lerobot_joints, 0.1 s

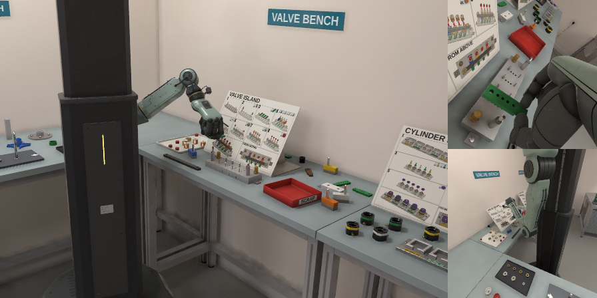R joints 100 7 119 -32 -103 46, -95 -439 123, 1 1 -100, -94 -34 -1, 3, tips 22 39 129, 25 69 131, 8 54 76, -13 51 68. Torso joints 671. Base. Camera -1758 214 666, 87 -37 -31, -38 -92 3
{"j1.pos": 100.1, "j2.pos": 6.8, "j3.pos": 118.7, "j4.pos": -31.9, "j5.pos": -103.1, "j6.pos": 46.1, "grip.pos": 3, "thumb_x.pos": 22.4, "thumb_y.pos": 39.0, "thumb_z.pos": 128.9, "index_x.pos": 24.6, "index_y.pos": 68.9, "index_z.pos": 131.0, "middle_x.pos": 8.2, "middle_y.pos": 54.2, "middle_z.pos": 76.2, "ring_x.pos": -13.4, "ring_y.pos": 51.4, "ring_z.pos": 67.6, "t1.pos": 671.3, "forward.pos": 0.0, "left.pos": 0.0, "turn_left.pos": 0.0}

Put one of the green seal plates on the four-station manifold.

{"j1.pos": 104.2, "j2.pos": 6.2, "j3.pos": 113.8, "j4.pos": -30.7, "j5.pos": -96.2, "j6.pos": 46.7, "grip.pos": 0, "thumb_x.pos": 23.5, "thumb_y.pos": 46.1, "thumb_z.pos": 126.1, "index_x.pos": 25.7, "index_y.pos": 63.1, "index_z.pos": 127.7, "middle_x.pos": 8.2, "middle_y.pos": 53.7, "middle_z.pos": 76.4, "ring_x.pos": -13.3, "ring_y.pos": 50.6, "ring_z.pos": 68.0, "t1.pos": 671.3, "forward.pos": 0.1, "left.pos": 0.0, "turn_left.pos": 0.0}
